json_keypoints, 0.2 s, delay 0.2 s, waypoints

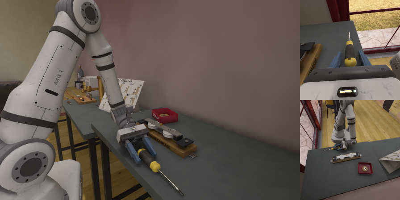R 380 4 868, 17 -89 -42, -98 -20 1, 54. Camera 220 -402 1170, 39 89 -24, 92 -40 0
{"arm": {"points": [359.2, 111.1, 918.4, 416.3, 11.4, 867.8, 344.0, -3.3, 868.9]}}

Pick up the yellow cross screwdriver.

{"arm": {"points": [359.0, 111.0, 916.4, 414.7, 11.2, 865.7, 345.4, -3.0, 866.7]}}
